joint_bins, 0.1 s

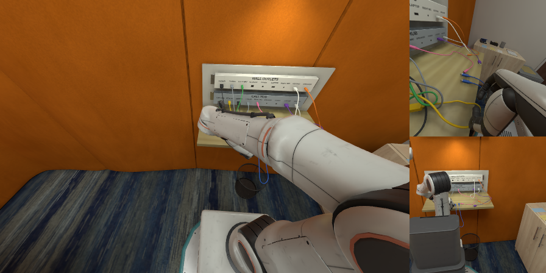R joints -28 -11 132 -70 91 122, 445 5 884, 31 -8 -95, -15 -99 4, 9, tips 25 45 155, 25 88 156, 9 62 102, -14 57 92, -31 56 82. Torso joints 353. Base. Camera 19 162 1418, 67 4 -74, 7 -100 0

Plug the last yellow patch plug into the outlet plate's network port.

128 128 128 128 128 128 17 128 128 128 128 128 128 127 128 130 128 128 128 128 128 128 128 128 128 128
